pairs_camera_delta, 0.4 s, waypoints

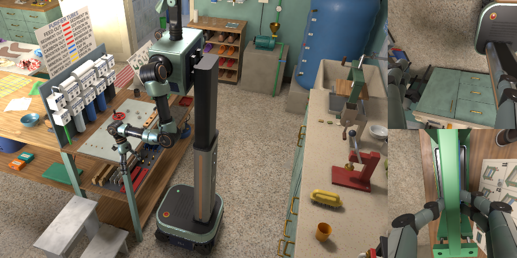R -237 -495 2324, 0 80 61, -97 -15 20, 16, tips 0 -17 145, 12 16 146, -12 16 146. L -347 202 1707, 29 89 35, 38 -44 81, 126, tips 0 75 145, 12 -74 147, -12 -74 147. Base. Camera 1293, -1 -78 -62

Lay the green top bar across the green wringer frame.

R: position x=+0 y=+9 z=+9 rotation rx=-0.4 ry=-0.2 rz=+0.3 grip=-15 thumb thumb_x=+0 thumb_y=+23 thumb_z=-11 index index_x=+0 index_y=-18 index_z=-8 middle middle_x=+0 middle_y=-17 middle_z=-7 | L: position x=+0 y=+1 z=+0 rotation rx=+0.0 ry=+0.0 rz=+0.0 | base forward=+0 left=+0 turn_left=+0.0
